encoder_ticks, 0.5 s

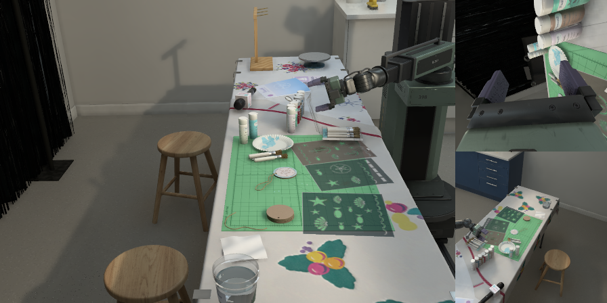R joints 46 60 60 -67 -51 -15, 392 -551 899, -9 -95 -31, 3 31 -95, 94. Torso joints 486. Base. Camera 2231 -740 1551, -90 -8 -43, -6 100 -5
2577,60,60,1289,1464,1878,94,486,0,0,2048

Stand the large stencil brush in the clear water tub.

2551,53,53,1436,1365,2128,43,486,0,0,2048
